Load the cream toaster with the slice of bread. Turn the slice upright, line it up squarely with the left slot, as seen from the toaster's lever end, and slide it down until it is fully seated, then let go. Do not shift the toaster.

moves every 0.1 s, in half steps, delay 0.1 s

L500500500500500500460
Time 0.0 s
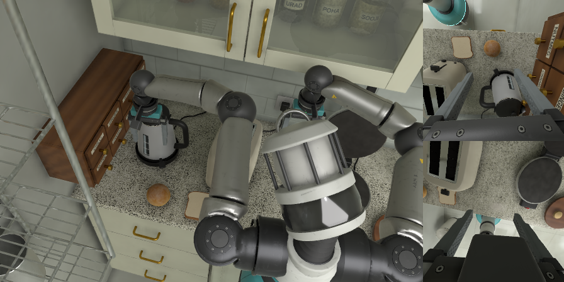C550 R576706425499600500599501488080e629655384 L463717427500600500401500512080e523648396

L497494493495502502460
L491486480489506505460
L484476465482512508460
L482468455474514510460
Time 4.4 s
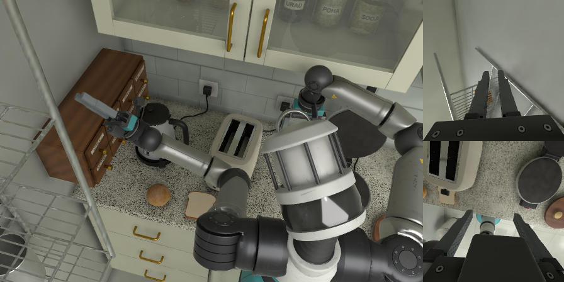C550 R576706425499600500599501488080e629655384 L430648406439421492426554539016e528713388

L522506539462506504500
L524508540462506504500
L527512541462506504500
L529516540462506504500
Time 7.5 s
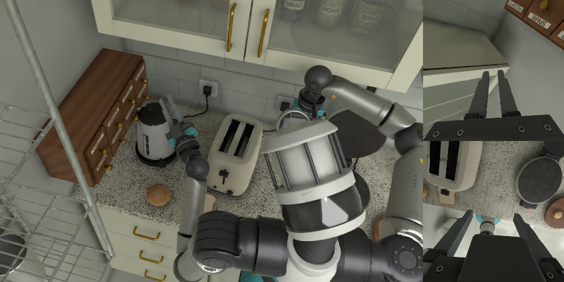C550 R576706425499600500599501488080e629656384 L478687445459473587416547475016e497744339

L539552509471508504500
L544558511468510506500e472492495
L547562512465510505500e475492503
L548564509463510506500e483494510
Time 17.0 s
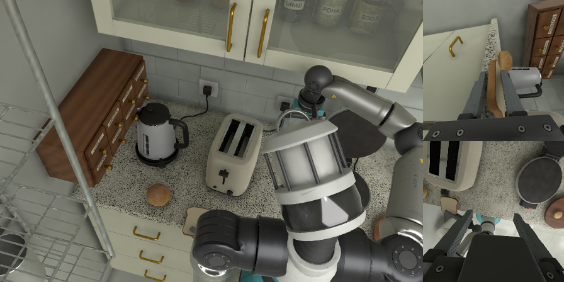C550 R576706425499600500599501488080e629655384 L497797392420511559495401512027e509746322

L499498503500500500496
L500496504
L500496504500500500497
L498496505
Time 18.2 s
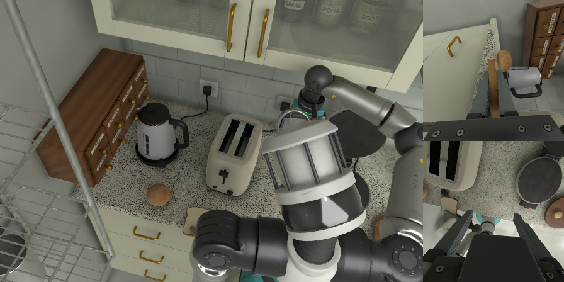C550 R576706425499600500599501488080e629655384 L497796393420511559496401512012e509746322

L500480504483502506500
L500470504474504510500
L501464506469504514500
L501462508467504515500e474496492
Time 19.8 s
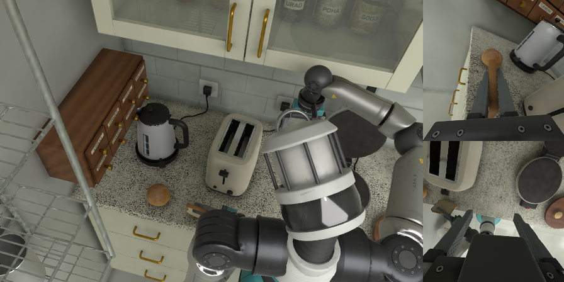C550 R576706425499600500599501488080e629655384 L501771404421534551534455582011e504746323

L544422531484528514500e515502500
L551414530486532513500
L556410532488534512500
L555410530489534514500
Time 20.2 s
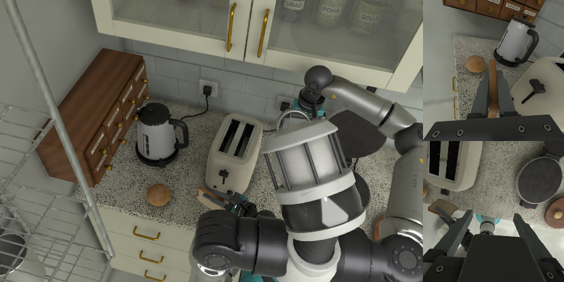C550 R576707425499600500599501488080e629656384 L512754410431533565556468576011e506746325

L556408532489534514500
L558408531488534512500
L558410531488534512500e541500532
L553418531490534511500e545498532
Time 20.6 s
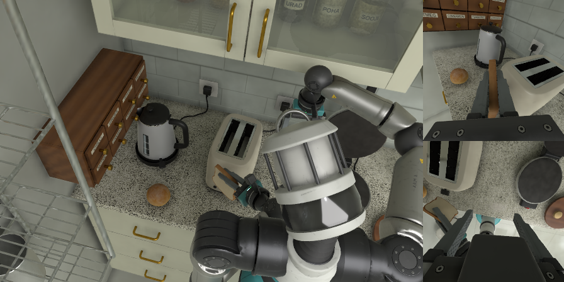C550 R576706425499600500599501488080e629655384 L524734417447534577576480562011e512746333

L549424535491534510500
L536440547491536510500
L523462560493536510500
L511482569496536506500
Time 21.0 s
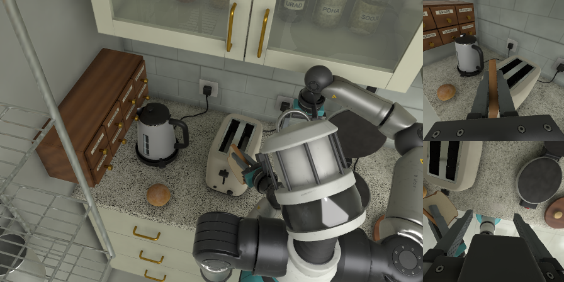C550 R576707425499600500599501488080e629656384 L533721427465536587591489541011e515745343

L504494577497538503500e438486547
L499500581497540503500e425480547
L497504580496538502500
L498504578496538502500
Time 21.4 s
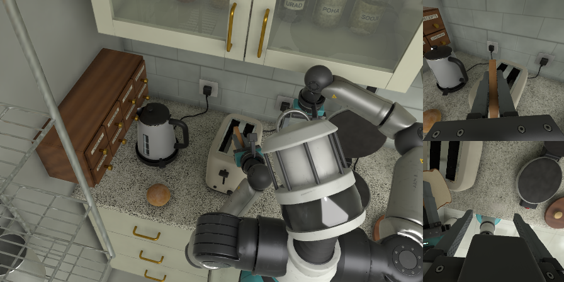C550 R576706425499600500599501488080e629655384 L533721444489538592599492515011e502741353

L499502577496538502500
L499502577497538503500
L499502575499538503500
L498502569498536501500
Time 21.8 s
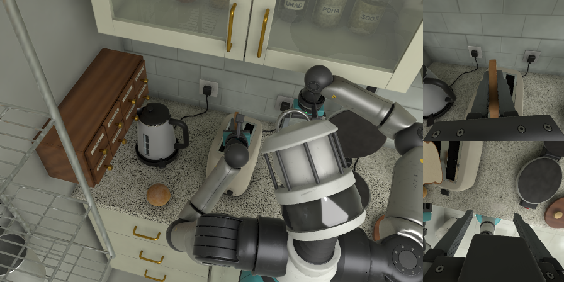C550 R576707425499600500599501488080e629655384 L533721460514539591599495487011e489734362

L498502560498532501500e443446539
L498502545498524501500e451450533
L500502529498516501500e468464521
L501504513e485482511
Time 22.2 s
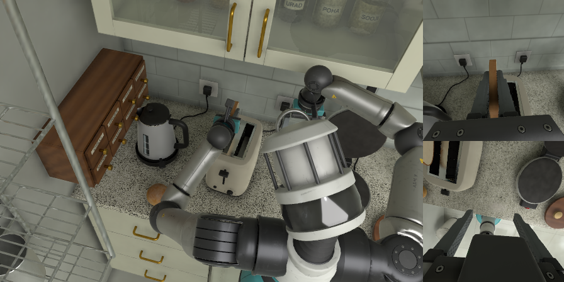C550 R576707425499600500599501488080e629655384 L533721470530541586595495469011e479724368

L499502503
hold
hold
L500500500
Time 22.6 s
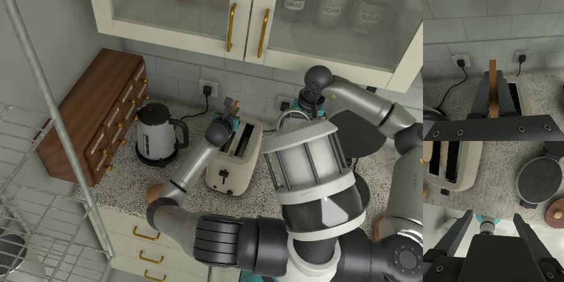C550 R576707425499600500599501488080e629656384 L533721470531541586595495469011e478723368

hold
L500502500
L501508497500498500500
L500516496
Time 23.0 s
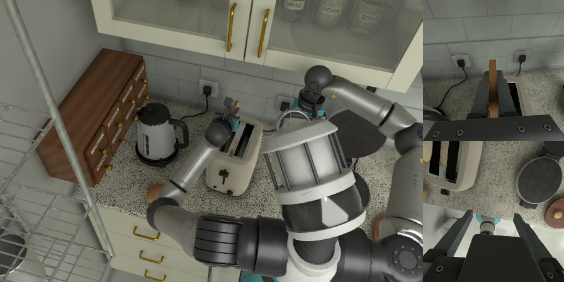C550 R576706425499600500599501488080e629655384 L533722470530541586595495469011e478724368

L502520495501498497500
L500522496501498497500
L499524498499498498500
L497528499499498498500
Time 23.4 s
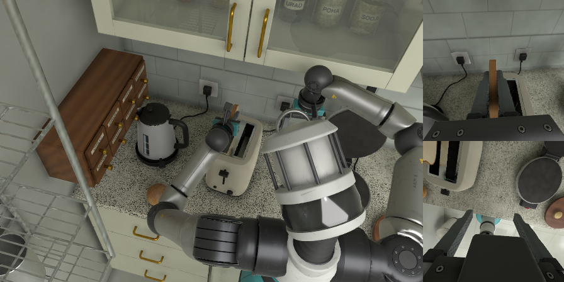C550 R576706425499600500599501488080e629655384 L533727469529541587595494471011e479726366

L500530500
L498536501498500496500
L498542501e506514484
L496546502498500496500e503512483
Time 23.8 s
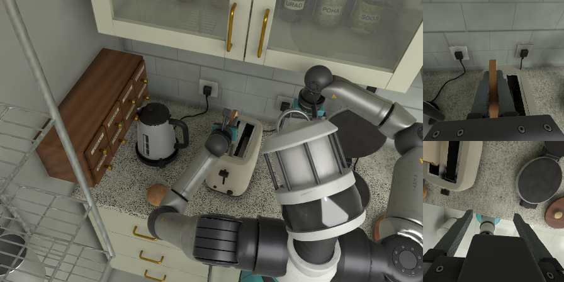C550 R576706425499600500599501488080e629655384 L532734469530541586595491471011e480728363

L496546502498500496500e493502490
L496540502498500496500e489498494
L497534499e495502494
L499524498
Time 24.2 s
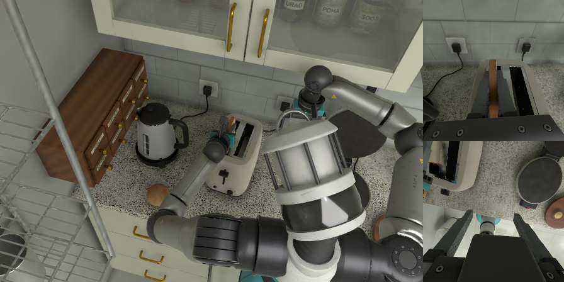C550 R576707425499600500599501488080e629656384 L532743470531541586595489471011e479729361

L500516500
L501508502
L500504500
hold
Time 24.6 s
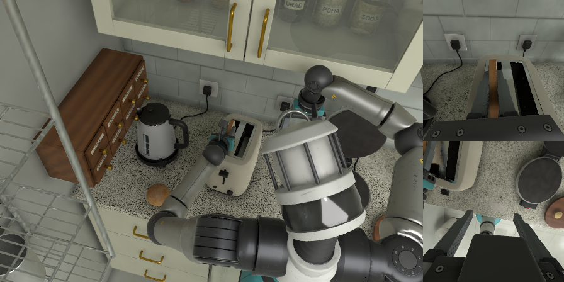C550 R576706425499600500599501488080e629656384 L532746470531541586595489471011e479729361

hold
hold
L500500500500500500515
hold
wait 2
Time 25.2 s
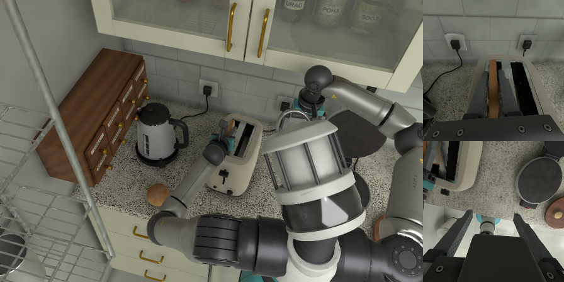C550 R576706425499600500599501488080e629656384 L532745470531541586595489471026e479729361

L500498500
L499494498
L498486495
L496476491
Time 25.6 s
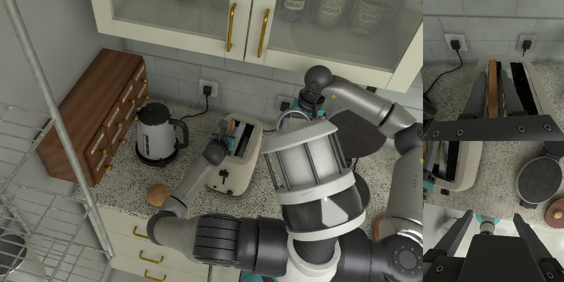C550 R576706425499600500599501488080e629656384 L532745469531541586595489471026e479729361

L495466485500500500523
L491460475
L486458465
L481458452
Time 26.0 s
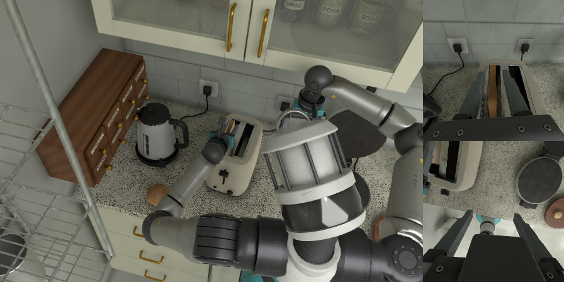C550 R576707425499600500599501488080e629656384 L530737465531541586595489471044e473726359

L478460442e462490460
L478462435
L481470443
L485478461
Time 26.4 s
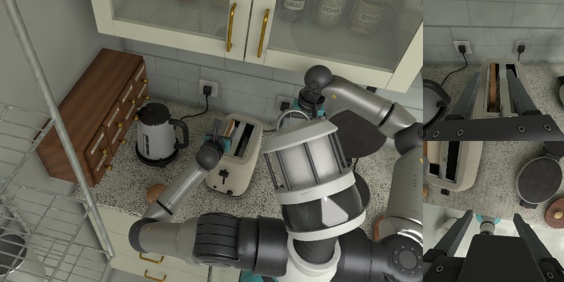C550 R576706425499600500599501488080e629655384 L526729452531541586595489471049e465723350

L490488478
hold
hold
L500500500502500499500
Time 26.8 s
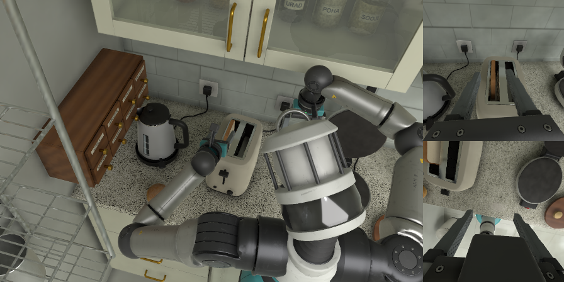C550 R576707425499600500599501488080e629655384 L524727448531541586595489471049e463722348

hold
hold
hold
hold
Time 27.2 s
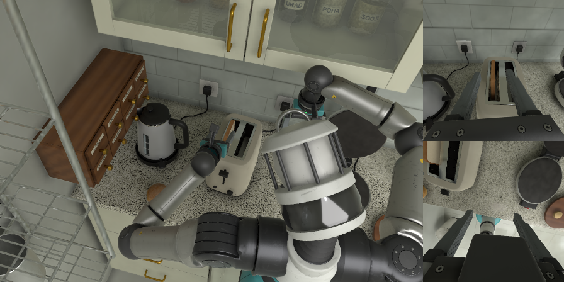C550 R576706425499600500599501488080e629655384 L524727448531540586595489471049e463722348

hold
hold
hold
hold
